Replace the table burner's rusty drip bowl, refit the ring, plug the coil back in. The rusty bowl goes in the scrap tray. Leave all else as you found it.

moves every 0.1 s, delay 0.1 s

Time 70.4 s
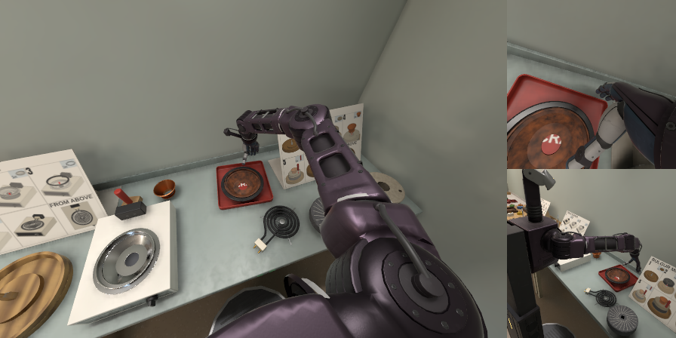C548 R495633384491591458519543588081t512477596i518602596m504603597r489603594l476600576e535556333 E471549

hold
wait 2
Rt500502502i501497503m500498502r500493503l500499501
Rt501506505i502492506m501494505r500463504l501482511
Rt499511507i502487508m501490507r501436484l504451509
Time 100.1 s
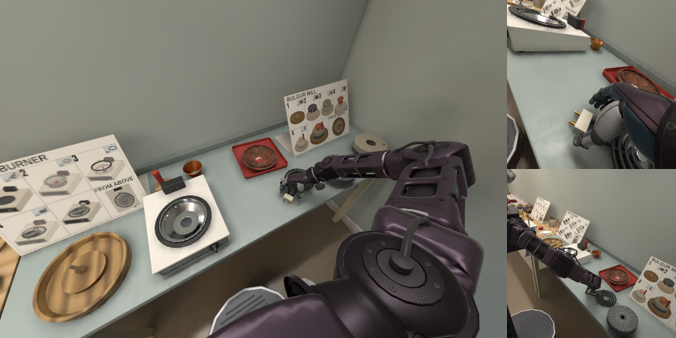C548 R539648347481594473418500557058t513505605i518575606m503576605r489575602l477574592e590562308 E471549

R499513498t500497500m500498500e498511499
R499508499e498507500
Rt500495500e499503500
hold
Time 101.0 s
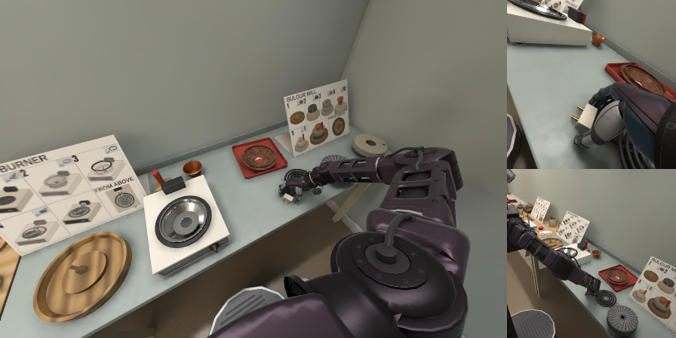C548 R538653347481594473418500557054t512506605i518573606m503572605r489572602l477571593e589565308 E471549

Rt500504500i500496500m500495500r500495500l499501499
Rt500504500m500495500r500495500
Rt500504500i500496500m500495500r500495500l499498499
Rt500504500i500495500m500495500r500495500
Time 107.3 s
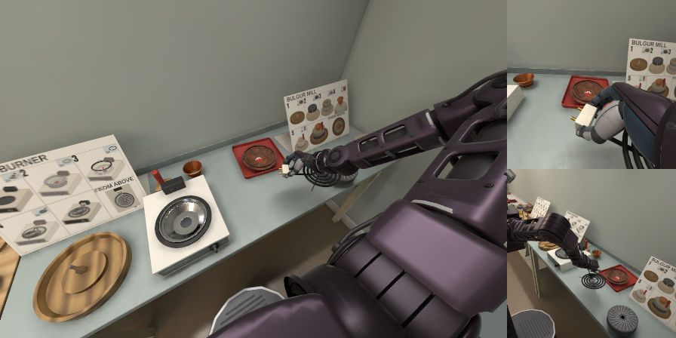C548 R531610352445583500501501600034t514515604i517561605m503561604r488541598l475591583e587521304 E471549

R500493510500506500500e487489507
R500497504e494496503
R500498500501501499500e498499501
hold
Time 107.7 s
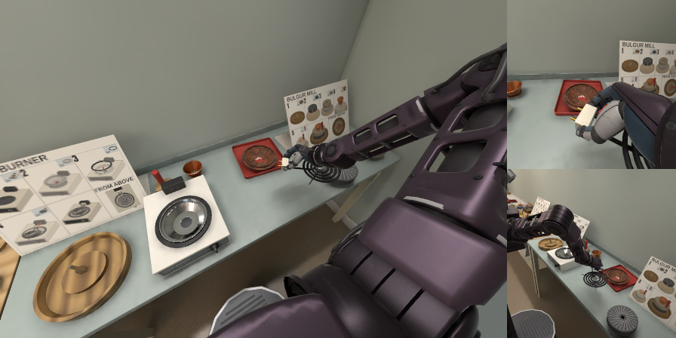C548 R531608355444583503506500600034t514515604i517561605m503561604r488541598l475591583e584519305 E471549

hold
hold
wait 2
B500503500
B499510500
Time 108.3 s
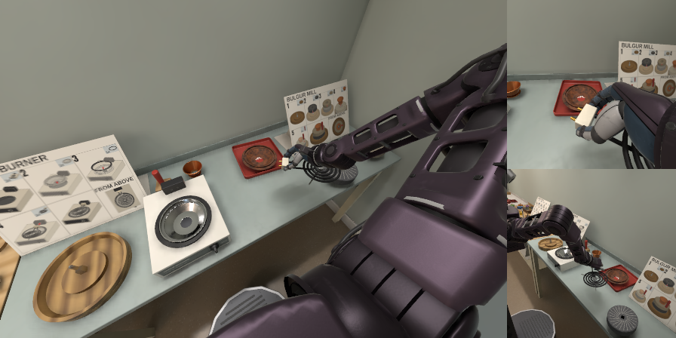C548 R531608355445583504506500600034t514515604i517561605m503561604r488541598l475591583e584519305 E471549

B498519500
B498529500
B497538500
B496546499
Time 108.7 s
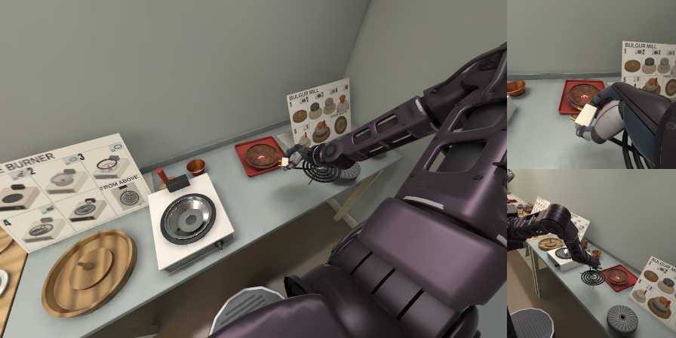C548 R530608355445583504506500600034t514515604i517561605m503561604r488541598l475591583e581519304 E471549

B496552499
R500499499499500499500 B496558499
B495564500
B494568500
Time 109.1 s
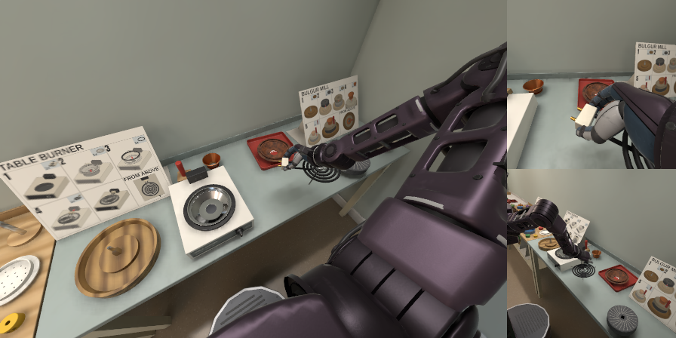C548 R530608355445583503506501600034t514515604i517561605m503561604r488541598l475591583e580518303 E471549

B494571500
B495574499
B495574499
B494573499
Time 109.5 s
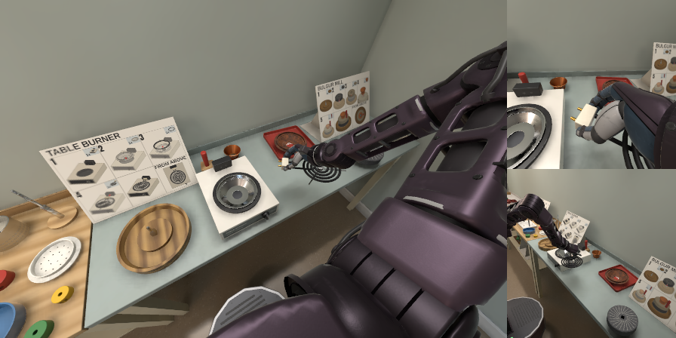C548 R531608355445583503506501600034t514515604i517561605m503561604r488541598l475591583e580519304 E471549

B494572500
B494570500
B495566499
B495562499
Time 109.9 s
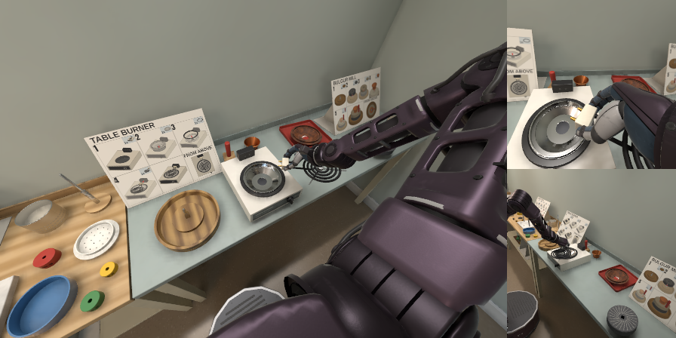C548 R531608355445583503506501600034t514515604i517561605m503561604r488541598l475591583e581519304 E471549

B496556499
B496549500
B497542500
B497534500
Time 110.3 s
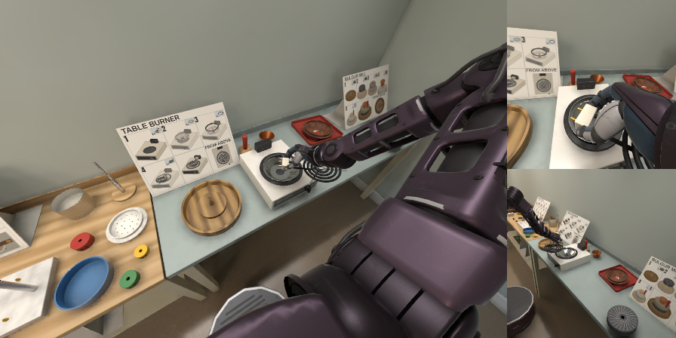C548 R531608356445583503506501600034t514515604i517561605m503561604r488541598l475591583e583519305 E471549

B498525500
B499515500
hold
hold
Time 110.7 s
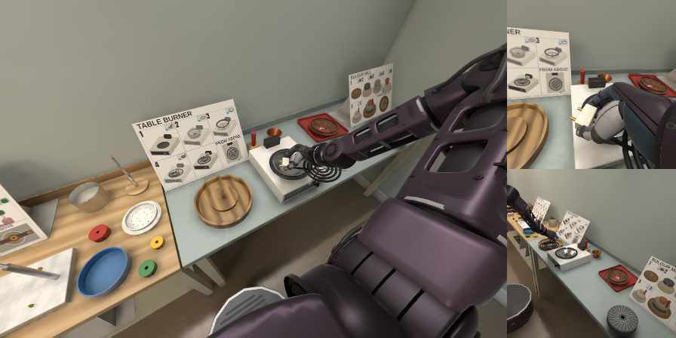C548 R531608356445583503506501600034t514515604i517561605m503561604r488541598l475591583e585519306 E471549

hold
hold
hold
hold
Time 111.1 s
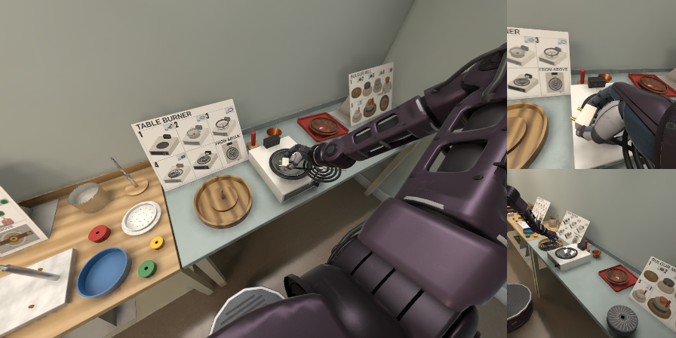C548 R531608355445583503506501600034t514515604i517561605m503561604r488541598l475591583e583519305 E471549

Re493496503
Re484491508
R500499500e475485512
Re470484514
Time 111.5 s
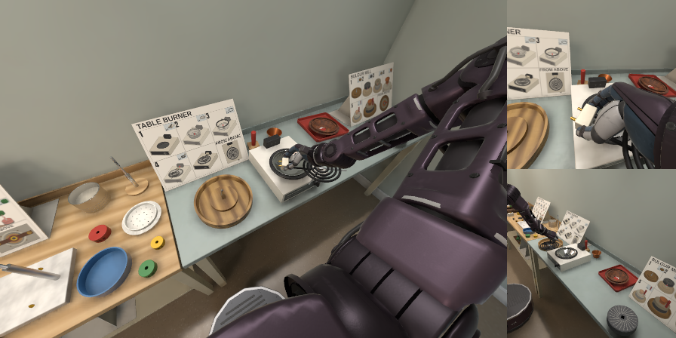C548 R531608355445583503506501600034t514515604i517561605m503561604r488541598l475591583e579515308 E471549

Re466484515
R503499501e475489510
R510498504500501499500e492495502
R521496510500503499500e512502492
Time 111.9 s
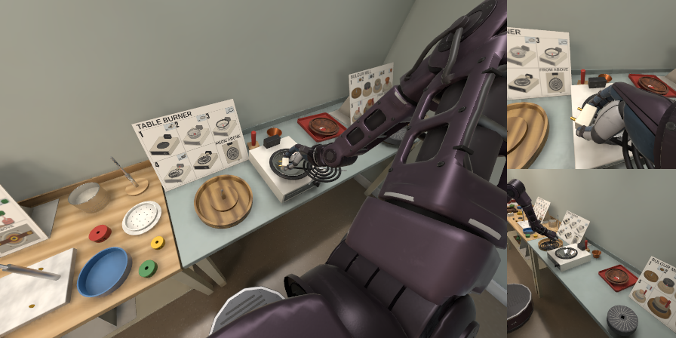C548 R532608356445583503506501600034t514515604i517561605m503561604r488541598l475591583e571511311 E471549

R532494516500504499500e525505485
R541494521500505499500e532510481
R547493524500505499500e539516476
R546492524500505499500e539521475
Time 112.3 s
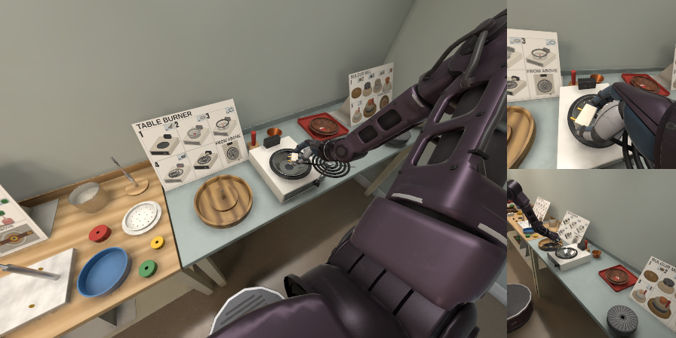C548 R544607362445583506511501599034t514515604i517561605m503561604r488541598l475591583e582515305 E471549

R541493521500505499500e535524477
R537494520500505499500e520517488
R530496523500508499500e513518495
R524499529500513498500e520533492
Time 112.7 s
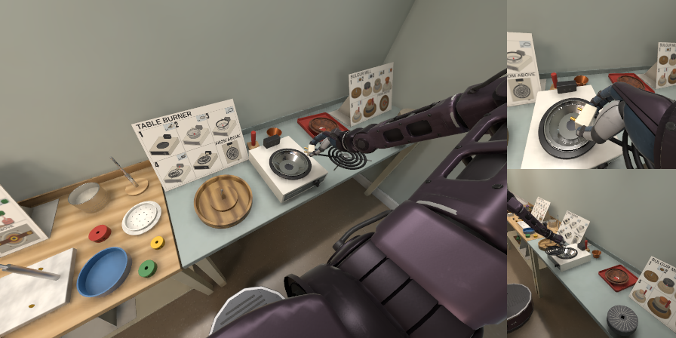C548 R559605371445583509518501598034t514515604i517561605m503561604r488541598l475591583e591522298 E471549

R510502527500516499500e528554487
R496503522500515499500e524559489
R485504517500514499500
R475505517501515498500
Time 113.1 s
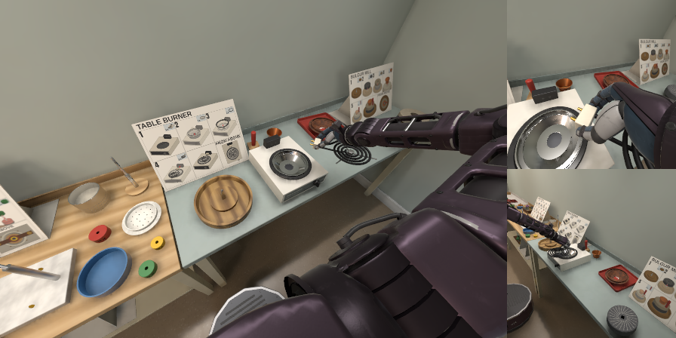C548 R563606381448584518536501593034t514515604i517561605m503561604r488541598l475591583e599541295 E471549

R469507519501518498500
R465509520501520499500
R465509520500520499500
R464509520500520499500
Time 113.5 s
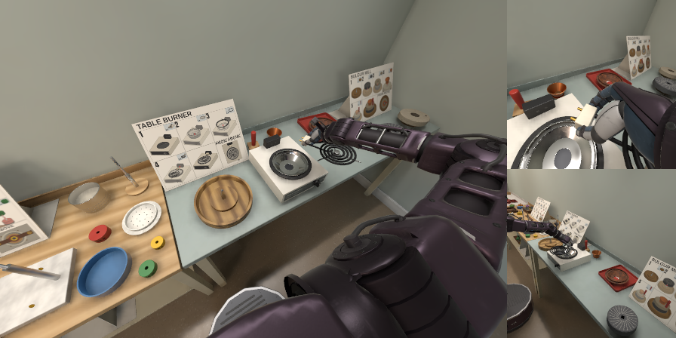C548 R553609388455584530556500583034t514515604i517561605m503561604r488541598l475591583e595561301 E471549

R464509520500520499500
R463509520500521499500e455543529
R464510519500520499500
R465512518500519499500
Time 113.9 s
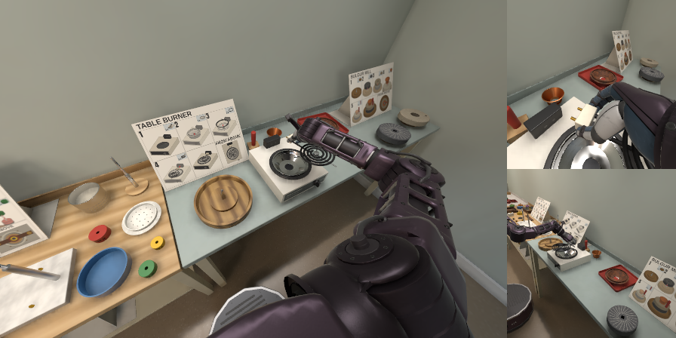C548 R541612397465584541576500565034t514515604i517561605m503561604r488541598l475591583e580578312 E471549

R468517516500517499500
R477519511500513499500
R486520505500507499500
R495514501
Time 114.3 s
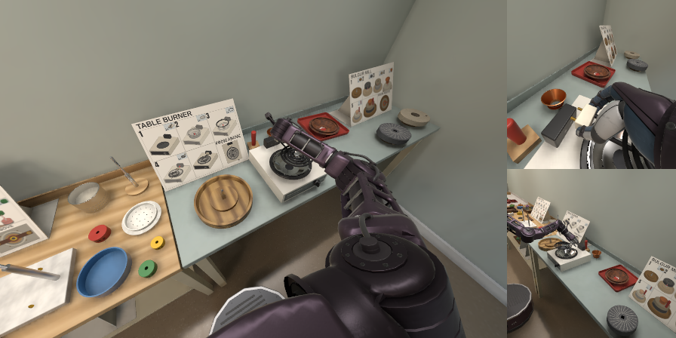C548 R531619403474584548588499548034t514515605i517561605m503561604r488541598l475591583e565586318 E471549

hold
R500501498
R500499498499500500500
hold
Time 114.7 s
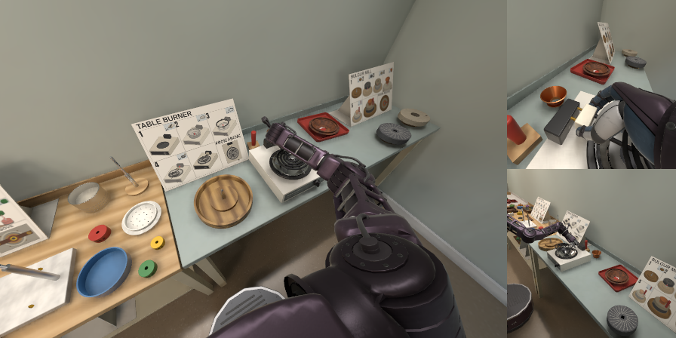C548 R531622403475584548588499548034t514515604i517561605m503561604r488541598l475591583e564587318 E471549

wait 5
R500498498
hold
hold
hold
R500501499500499501500
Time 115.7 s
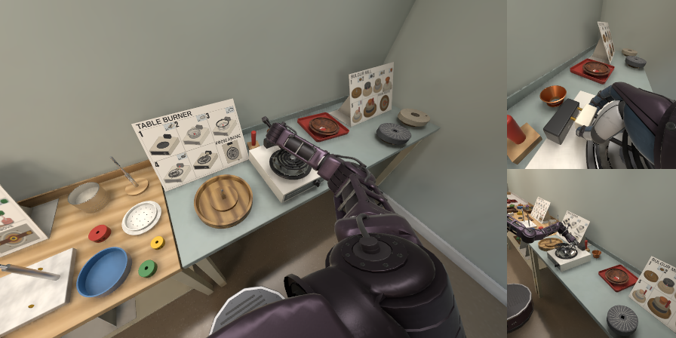C548 R531622403475584548588500547034t514515604i517561605m503561604r488541598l475591583e564586318 E471549

R500505500501498501500
R501509502502496502500
R502511503503495503500
R502511502503495503500
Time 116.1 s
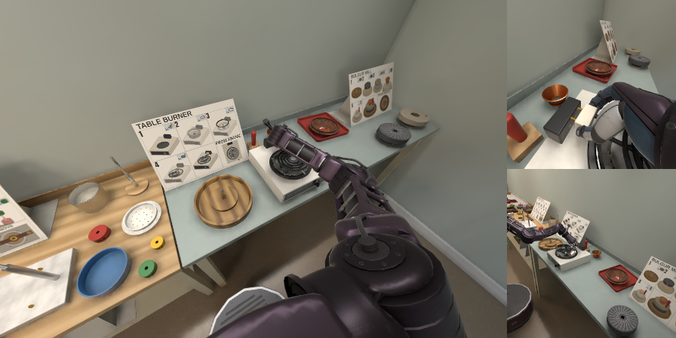C548 R531625404470582549586501551034t514515604i517561605m503561604r488541598l475591583e565588316 E471549

R501508501502496502500
R500504500501498501500
hold
hold
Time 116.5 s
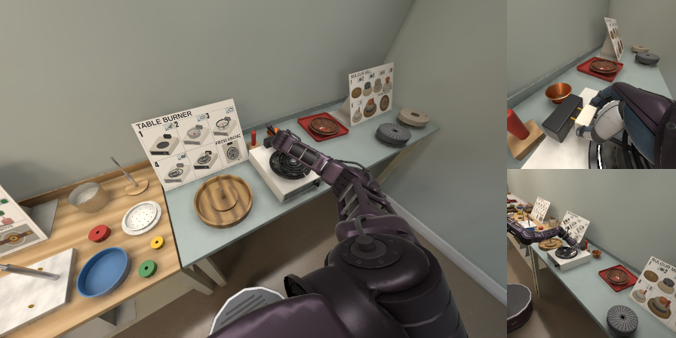C548 R531628405466580550584501554034t514515604i517561605m503561604r488541598l475591583e566588315 E471549

hold
Rr497510502l496506495
Rr498510503l495508494
Rr497515505
Rm500488496r497515504
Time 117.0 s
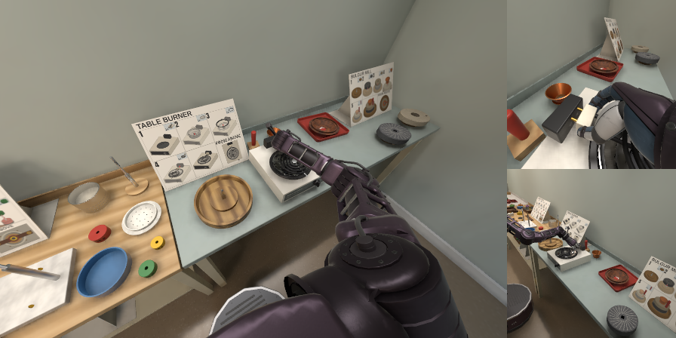C548 R531627405467580550584501554034t512515604i517561605m503562605r485551601l471599577e566588315 E471549

Rt504538484r496515503
Rr496516502
Rm501487496r496516500
Rr496516499
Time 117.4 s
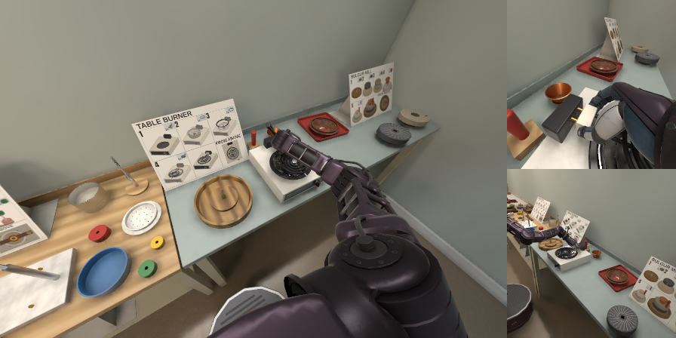C548 R531627405467580550584502554034t512515604i517562605m503562605r481570605l470599577e566588315 E471549

Rr496516498
Rr496516496
Rt505538485r496516495
hold
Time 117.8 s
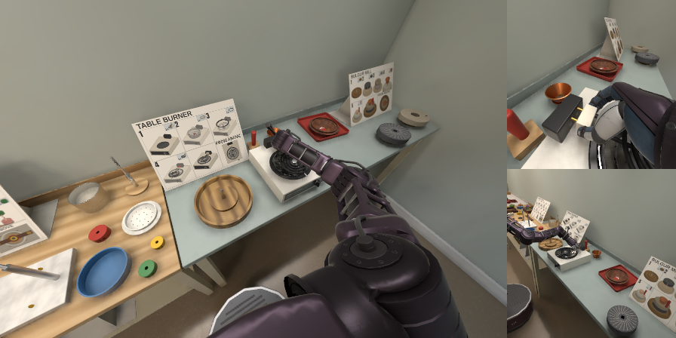C548 R531627405467580550584502554034t513515604i517562605m503562605r477589602l469600576e566588315 E471549

hold
R499500499499500498500
R499502499496501497500
R498504500492503495500
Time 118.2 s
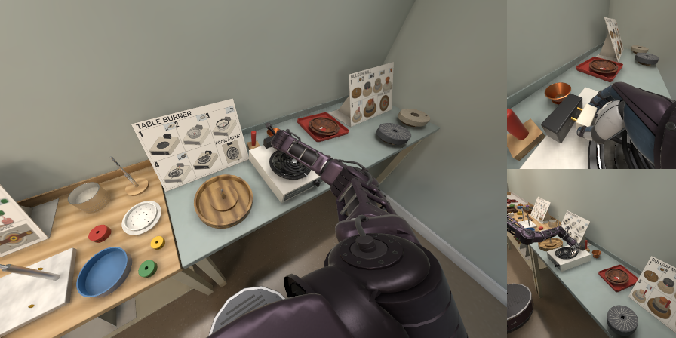C548 R531628405469582548584501554034t513515604i517562605m504562605r476595600l469600576e565588316 E471549

R498506500490504494500
R498507500489505492500
R498508500488505492500
R498506500490504493500r494514491
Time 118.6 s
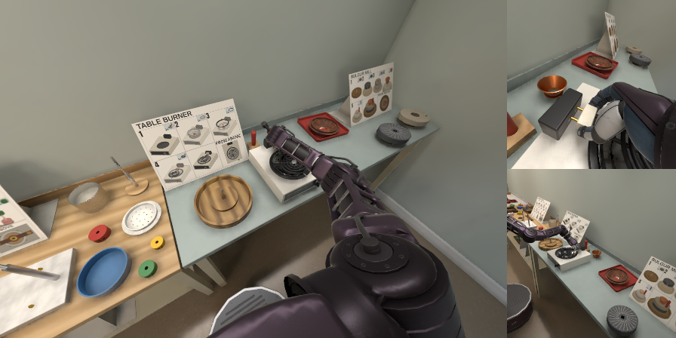C548 R531631405478590538587500549034t512516604i517562605m504562606r477596599l469600576e557588320 E471549

R498504499492503495500r491513491
Rr488512490
Rr492509491
Rr497503497
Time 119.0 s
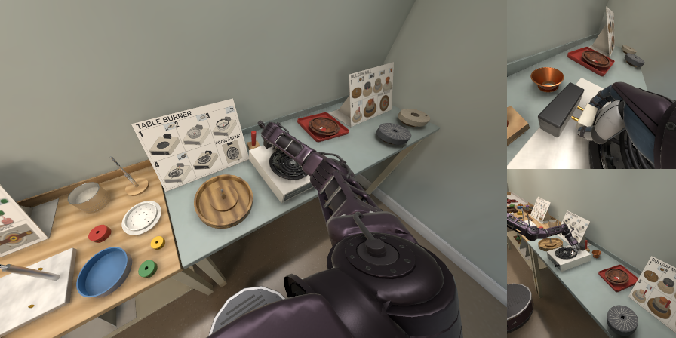C548 R531632405483593531588500547034t513516604i517562605m504562606r471611590l466600576e553587322 E471549

R500499499r500499500
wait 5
R500500499
hold
hold
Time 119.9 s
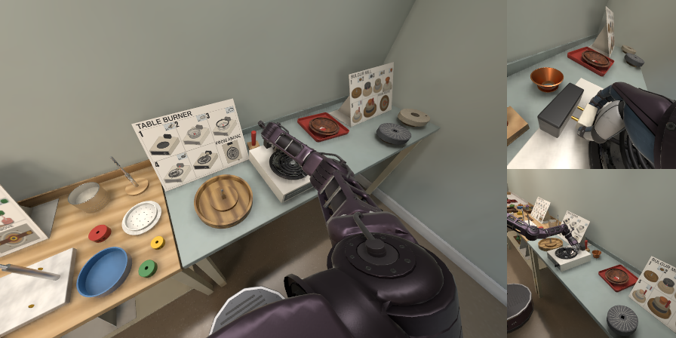C548 R531632405483593532588500547034t513516604i517562605m504563606r473610591l467599577e553587322 E471549

hold
R499499499500499500500
R498499500
R498499501500499500500
R497499503
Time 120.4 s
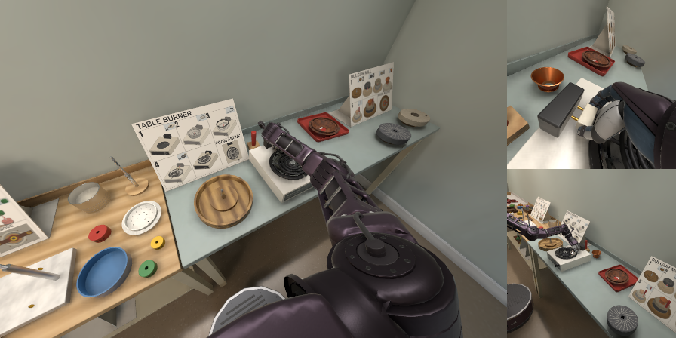C548 R531633406483593531588500548034t513516604i517562605m504563606r473610591l467599577e553587322 E471549

R496499504
R496499505
hold
hold
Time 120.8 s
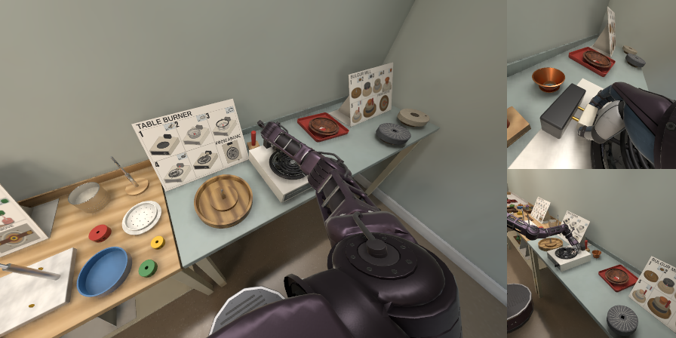C548 R530633407483594531588500548034t511516604i516562605m503563606r473610591l467599577e550587323 E471549

R496500503
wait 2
R498500500
R499500498
R500500496
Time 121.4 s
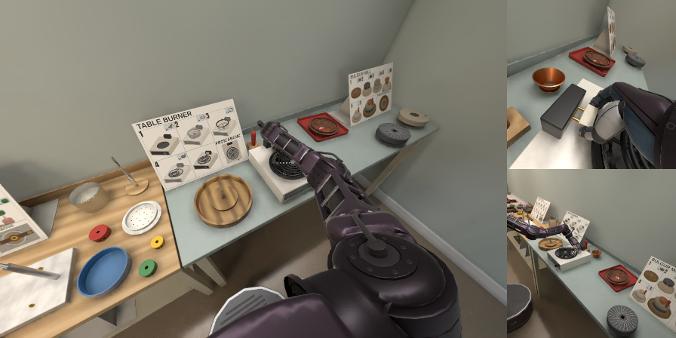C548 R531632407483593531588500548034t512516604i517562605m503563606r473610591l467599577e551587323 E471549

R499499495e507498499
R499499495
R500498496
R500499497
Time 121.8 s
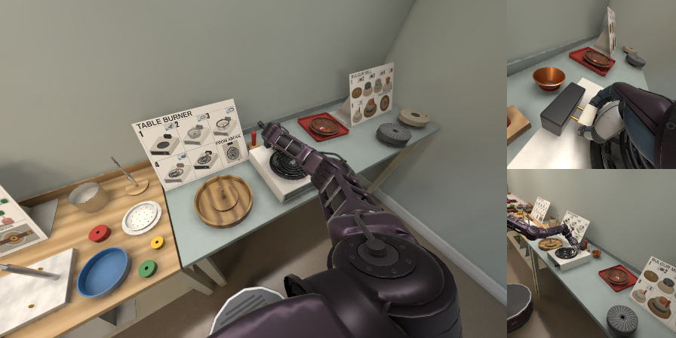C548 R531632405483593531588500548034t513516604i517562605m504563606r473610591l467599577e554586322 E471549

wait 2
R499499499
R499499500
R498499502
R497499503
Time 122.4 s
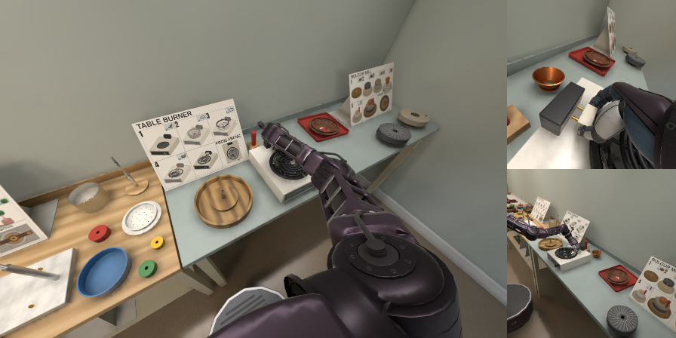C548 R531633405483593531588500548034t513516604i517562605m504563606r473610591l467599577e553586322 E471549

R496499504
R497498504
R497499504
R497499503
